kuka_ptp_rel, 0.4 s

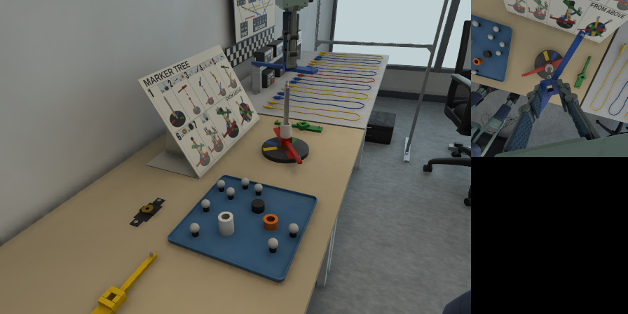R joints 9 49 -34 58 25 79 -81, 598 -270 284, -1 0 -100, 68 -73 0, 31. Torso joints 414. Base. Camera 188 477 491, 54 -66 -51, -79 -61 -5

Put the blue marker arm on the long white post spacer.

PTP_REL {A1 -0.18, A2 1.11, A3 0.70, A4 0.44, A5 -0.26, A6 -1.51, A7 -1.13}
GRIP(20.8)
